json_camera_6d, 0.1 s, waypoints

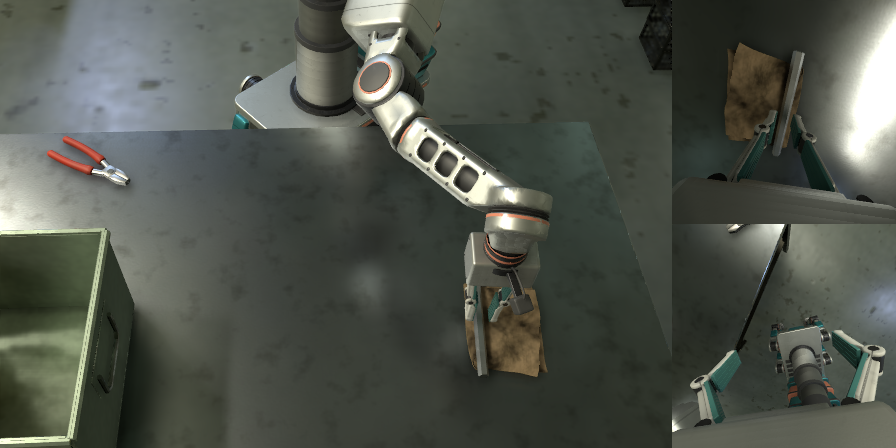R -258 -456 1326, -2 59 81, -68 -60 42, 144. L 241 141 1196, -2 59 81, -100 -5 1, 26. Camera 1083, 2 -59 -81
{"right": {"position": [-0.258, -0.456, 1.326], "rotation": [-0.733, 0.539, -0.415, -0.680, -0.600, 0.422], "gripper": 0.144}, "left": {"position": [0.241, 0.141, 1.196], "rotation": [-0.044, 0.808, -0.588, -0.999, -0.048, 0.008], "gripper": 0.026}}

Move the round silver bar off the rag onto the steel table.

{"right": {"position": [-0.257, -0.456, 1.326], "rotation": [-0.733, 0.539, -0.415, -0.680, -0.600, 0.421], "gripper": 0.144}, "left": {"position": [0.239, 0.150, 1.208], "rotation": [-0.045, 0.805, -0.592, -0.999, -0.051, 0.007], "gripper": 0.021}}
